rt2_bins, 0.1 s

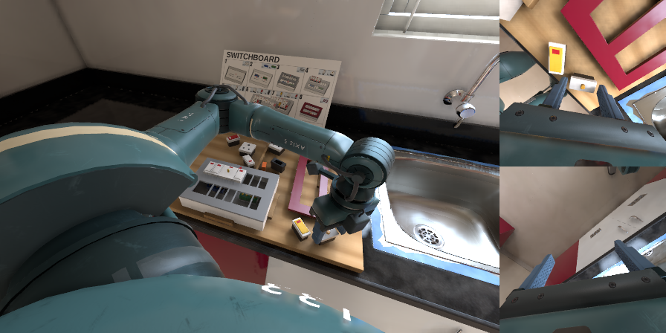R 390 -546 301, 0 0 -100, 0 100 0, 110. L 367 107 55, 0 0 -100, 92 -39 0, 55. Base. Head 47 43. Camera 85 61 468, 49 54 -69, 74 -68 0

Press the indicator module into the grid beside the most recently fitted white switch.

0 128 128 128 128 128 128 0 128 128 128 128 128 128 179 128 128 128 128 128
